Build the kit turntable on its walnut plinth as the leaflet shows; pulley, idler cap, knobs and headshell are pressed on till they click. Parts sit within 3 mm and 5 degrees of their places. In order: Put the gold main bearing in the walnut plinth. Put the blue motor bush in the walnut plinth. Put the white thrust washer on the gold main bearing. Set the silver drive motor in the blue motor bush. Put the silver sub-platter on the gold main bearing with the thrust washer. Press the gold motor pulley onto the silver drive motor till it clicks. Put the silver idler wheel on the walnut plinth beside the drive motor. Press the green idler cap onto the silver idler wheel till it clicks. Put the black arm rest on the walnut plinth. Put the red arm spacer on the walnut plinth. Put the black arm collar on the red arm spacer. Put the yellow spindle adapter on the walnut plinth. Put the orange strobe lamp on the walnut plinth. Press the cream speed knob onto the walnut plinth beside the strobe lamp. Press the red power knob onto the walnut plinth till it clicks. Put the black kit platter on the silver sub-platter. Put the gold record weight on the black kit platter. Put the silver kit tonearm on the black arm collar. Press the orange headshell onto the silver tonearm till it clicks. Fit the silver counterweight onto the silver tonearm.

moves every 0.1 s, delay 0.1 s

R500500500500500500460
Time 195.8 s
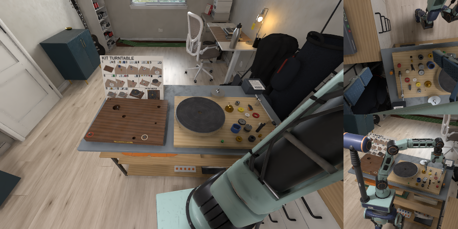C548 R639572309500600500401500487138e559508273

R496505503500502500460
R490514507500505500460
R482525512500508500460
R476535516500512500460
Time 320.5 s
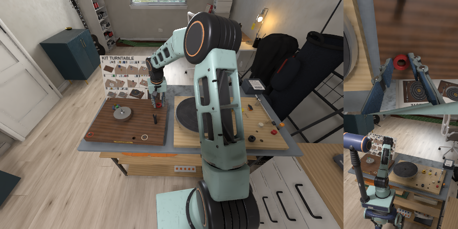C548 R483642395497599512402500479039e524529321

hold
R500502500
R500504499
R500506499
R500506500
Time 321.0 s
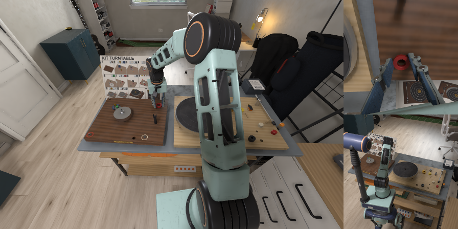C548 R483643395497599512402500479039e524529322

R500506500
R500505500
hold
hold
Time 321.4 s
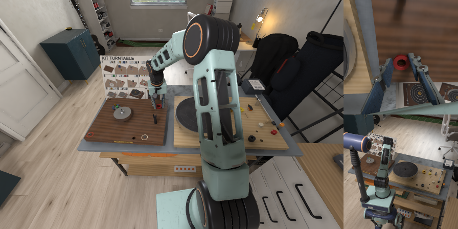C548 R483645395497599512402500479039e524530323

R500501500500500500514
R500501500500500500509
hold
R501499500
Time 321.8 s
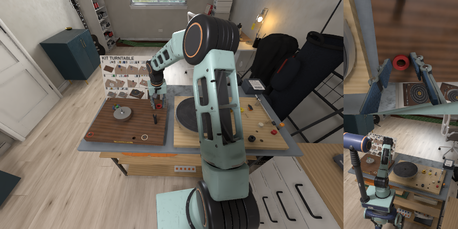C548 R483645395497599512402500479048e524530322

R501491500
R501481499
R505479498500501500500
R512484495500503500500
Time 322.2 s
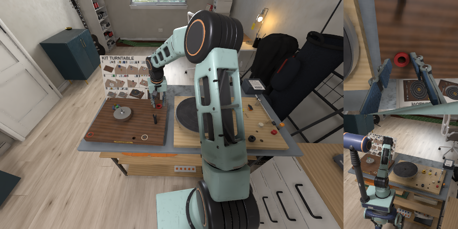C548 R483639395497599512402500479048e524528321

R525490489499506500500
R539493483498508500500
R550496478498510501500e523483479
R556499476498512501500e524483477
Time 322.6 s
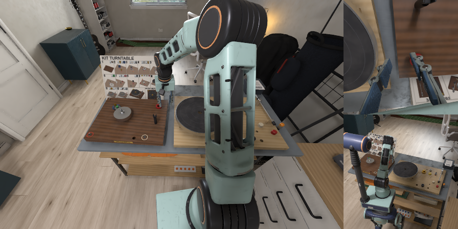C548 R496635389498599511401499489048e529522314

R558499474498513500500e521484476
R558499474498513500500
R558499474498513500500
R559500474498513500500
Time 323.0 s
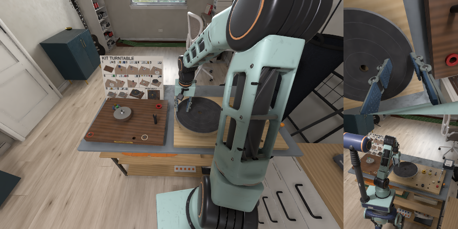C548 R522635378499600510400498508048e539515303

R558500474497513500500
R559499475497513500500
R558499475498513500500
R559500474498513500500
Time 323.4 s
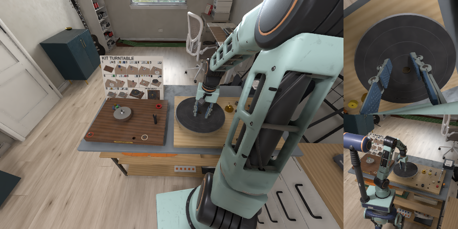C548 R550635366500600507405498530048e546511292

R559500474498513500500
R558499474498513500500
R558499474497513499500
R558500474497513499500
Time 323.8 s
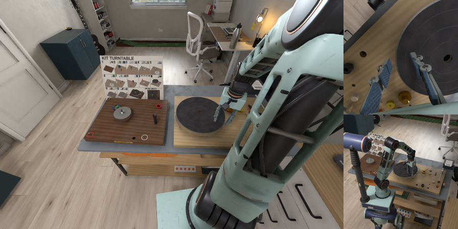C548 R573635356500600505411498546048e550510288

R558500475498513500500
R558500475498513500500
R553504476498512500500
R545508480499510499500
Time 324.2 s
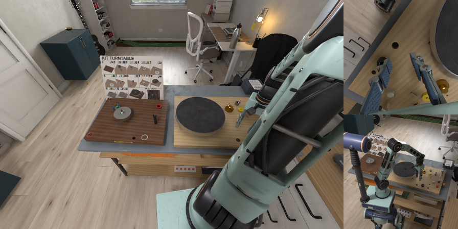C548 R598635345500600502422499562048e557511287

R532512486499507499500
R517513493499504499500
R507509498
hold
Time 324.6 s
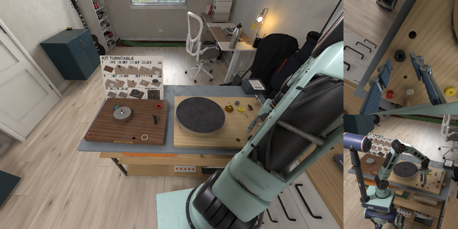C548 R610640339500600500428500569048e564514289

hold
hold
R500507500
R500514500e509505503
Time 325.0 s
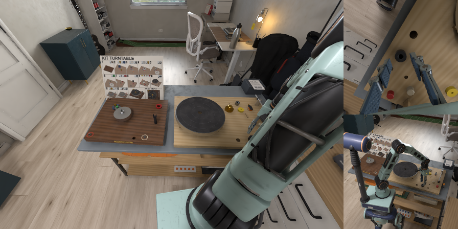C548 R610641339501600500428500569048e565515290

R500517500
R500515499
R500512500
R499509500
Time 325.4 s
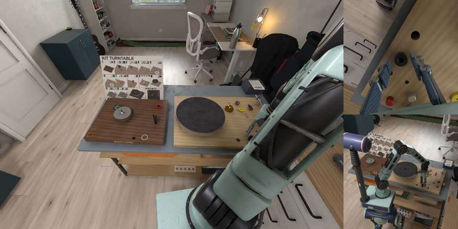C548 R610647339500600500428500569048e568517292

R500506500
hold
hold
R500500500500500500473
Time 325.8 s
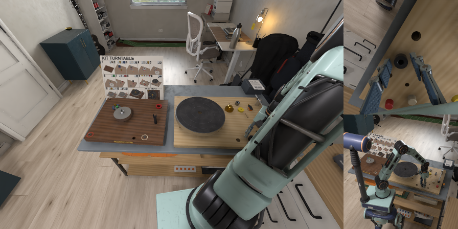C548 R610649339501600500428500569048e569518292

hold
hold
hold
hold
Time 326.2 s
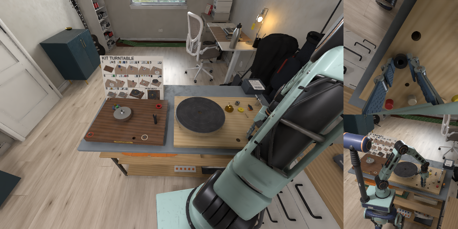C548 R610649339501600500428500569031e569518292

hold
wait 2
R500489500
R500478500
R500469501
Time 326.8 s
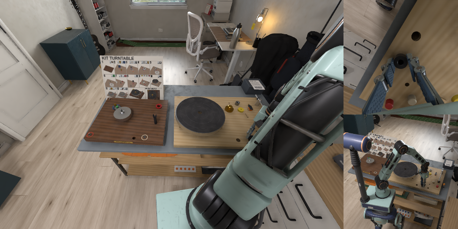C548 R610648339500600500428500569031e568517292

R499467502
R490471506500497500500
R477479510500495500500
R462486517499492500500
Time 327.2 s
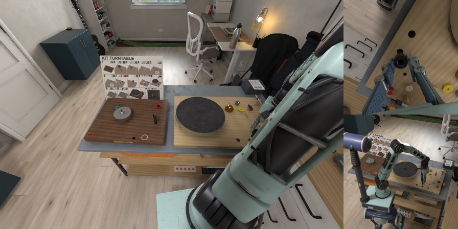C548 R609634340501600501427500568031e561513287

R451491523499489500500
R446495525500488500500
R443496526500488501500
R442497526500487501500
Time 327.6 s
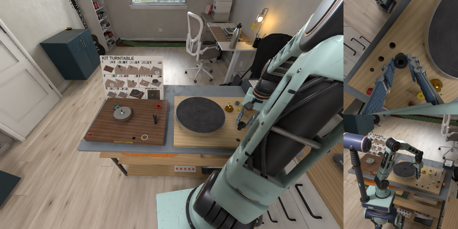C548 R589630349502600500418501557031e553510286

R443497527500487501500
R443497526500487501500
R443497526500488501500
R442497526501488501500
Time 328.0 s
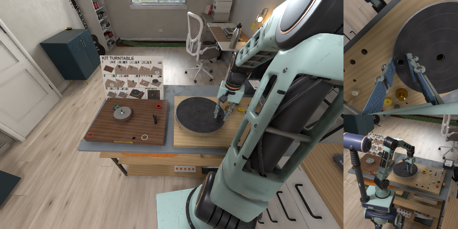C548 R561628362501600500407501537031e546510291

R443497527501487501500
R443497526500487501500
R443497526500487501500e493509522
R443498526501487500500e492511523
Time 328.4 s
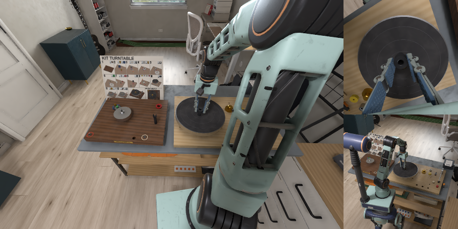C548 R539627372500600500402500521031e543512297

R444498526501488500500
R442497527500488501500
R442497527500487501500
R444498526501487501500
